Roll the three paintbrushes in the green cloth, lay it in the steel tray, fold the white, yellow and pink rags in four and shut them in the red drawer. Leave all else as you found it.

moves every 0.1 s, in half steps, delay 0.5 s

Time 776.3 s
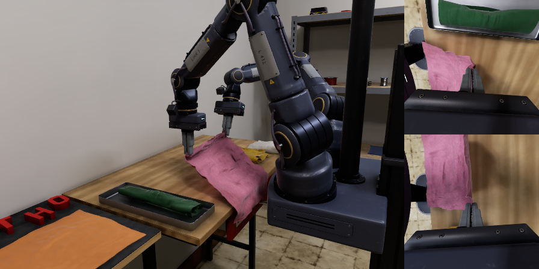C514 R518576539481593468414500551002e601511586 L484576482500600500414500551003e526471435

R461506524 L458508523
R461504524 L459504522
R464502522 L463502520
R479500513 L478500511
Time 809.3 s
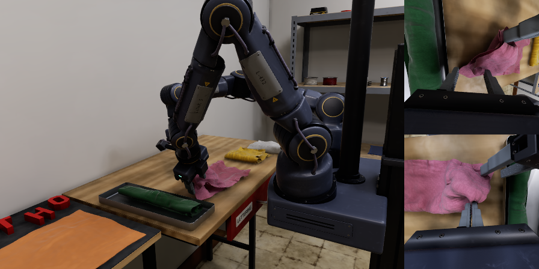C514 R484587488516598490449500414002e535527543 L491597467514583553555448566056e511482402

L503508508502504499503
L507512510
L508514511
L509516513
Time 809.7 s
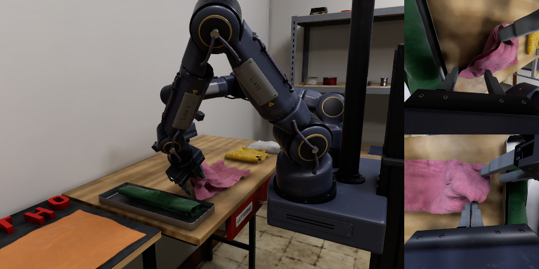C514 R484587488516598490449500414002e535527543 L490597468525580555564444553056e505487400

L509516513
L506510508
hold
L503498500
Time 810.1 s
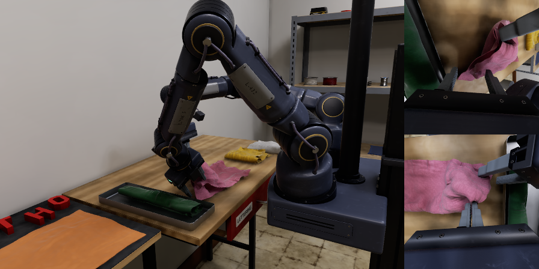C514 R484587488516598490449500414002e535527543 L491600470528578555565442549059e502490400

hold
L503498500501500502494
L504500502
L508500504498500501493
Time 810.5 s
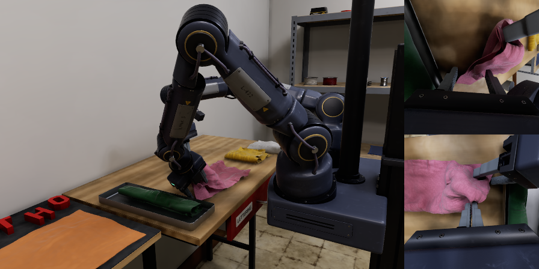C514 R484587488517598490449500414002e535527543 L492603472528578555565442549059e499492401

L511500505
L510500503500500500493
L507500502
L507502502500500500493
L507502502
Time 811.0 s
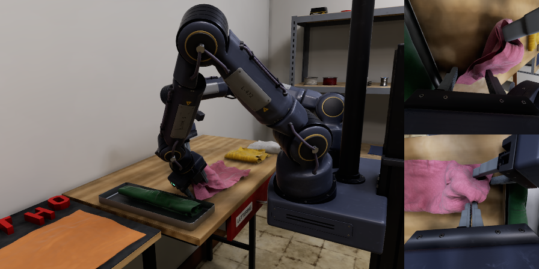C514 R484587488517598490449500414002e535527543 L492603472527578556565442549057e499492401

L506502501500500500493
L504502499
L503502500500500500493
L503502500
